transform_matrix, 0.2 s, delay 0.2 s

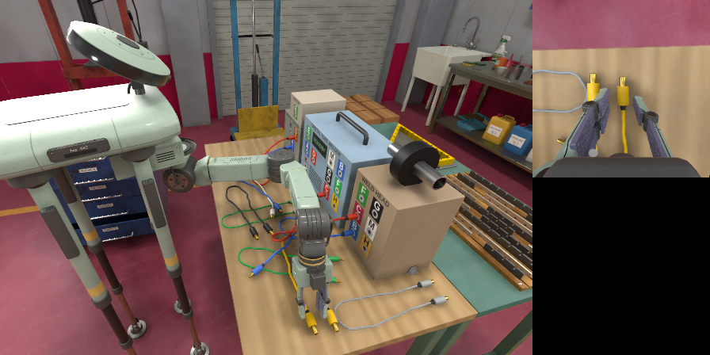R 365 -597 868, -8 -25 -97, -96 29 0, 39. Base. Camera 63 -882 1549, 41 71 -57, 86 -50 0
matrix: -0.282 -0.956 -0.077 0.365 -0.924 0.293 -0.247 -0.597 0.259 0.001 -0.966 0.868; gripper: 0.039
base: 0.000 0.000 0.000

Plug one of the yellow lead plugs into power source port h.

matrix: -0.260 -0.963 -0.071 0.360 -0.931 0.269 -0.248 -0.596 0.258 0.002 -0.966 0.842
base: 0.000 0.000 0.001
